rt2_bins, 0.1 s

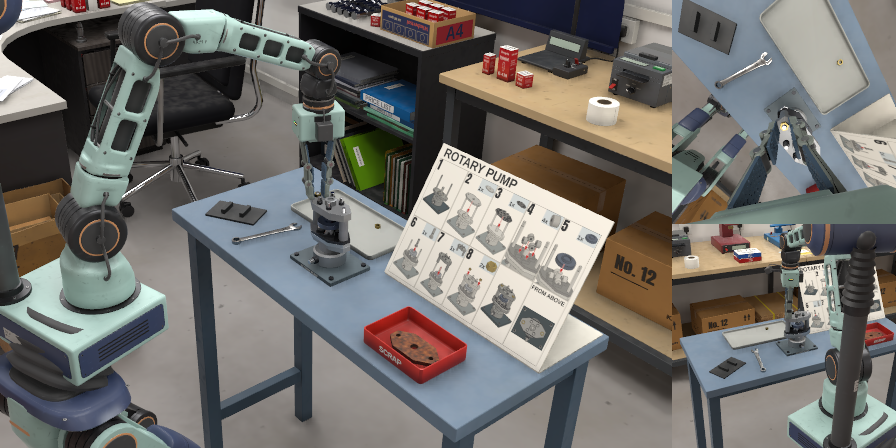R 482 -167 169, 0 1 -100, 82 -58 0, 20. Base. Camera -782 -1147 981, 70 52 -49, 60 -80 2

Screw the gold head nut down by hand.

0 128 128 128 128 129 174 219 128 128 128
